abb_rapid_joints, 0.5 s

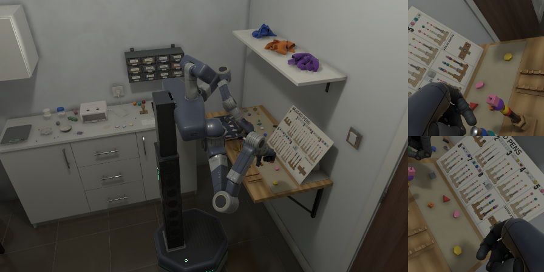R joints 91 63 -48 129 93 -101 -1, 320 -291 1066, 0 0 -100, 87 49 0, 13, tips 17 27 106, 18 66 108, 6 43 74, -10 40 66, -21 39 59. L joints 27 104 -91 126 67 -63 67, 344 -17 1014, 0 0 -100, -74 67 0, 8, tips 18 -31 107, 18 -64 108, 6 -43 74, -10 -40 66, -21 -39 60. Torso joints 578. Base. Camera -297 -1358 2062, 23 79 -57, 96 -28 0
T_ROB_R: MoveAbsJ [91.4,63.1,-48.3,128.9,92.8,-101.1,-1.1], vmax, fine, tool0;
T_ROB_R: g_MoveTo 13.0;
T_ROB_R: Set_thumb [17.0,26.8,106.3];
T_ROB_R: Set_index [17.5,66.4,107.6];
T_ROB_R: Set_middle [6.2,43.2,73.9];
T_ROB_R: Set_ring [-9.7,40.3,65.8];
T_ROB_R: Set_little [-21.4,39.4,59.2];
T_ROB_L: MoveAbsJ [27.0,104.2,-90.7,126.4,66.6,-63.3,67.3], vmax, fine, tool0;
T_ROB_L: g_MoveTo 8.0;
T_ROB_L: Set_thumb [17.7,-30.6,106.7];
T_ROB_L: Set_index [17.9,-63.8,107.6];
T_ROB_L: Set_middle [6.2,-43.4,74.1];
T_ROB_L: Set_ring [-10.1,-40.1,66.3];
T_ROB_L: Set_little [-21.3,-38.8,59.9];
Set_torso [577.8];
Set_base [0.0,0.0,0.0];

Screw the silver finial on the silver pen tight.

T_ROB_R: Set_index [17.5,66.3,107.5];
T_ROB_R: Set_middle [6.2,43.6,73.4];
T_ROB_R: Set_ring [-9.7,40.3,65.9];
T_ROB_R: Set_little [-21.2,39.5,59.3];
T_ROB_L: MoveAbsJ [27.4,104.1,-90.6,126.4,66.8,-63.1,66.8], vmax, fine, tool0;
T_ROB_L: g_MoveTo 8.1;
T_ROB_L: Set_thumb [17.6,-30.5,107.0];
T_ROB_L: Set_index [17.6,-63.2,107.6];
T_ROB_L: Set_middle [6.3,-43.5,74.5];
T_ROB_L: Set_ring [-10.4,-40.1,65.8];
T_ROB_L: Set_little [-20.7,-38.6,59.1];
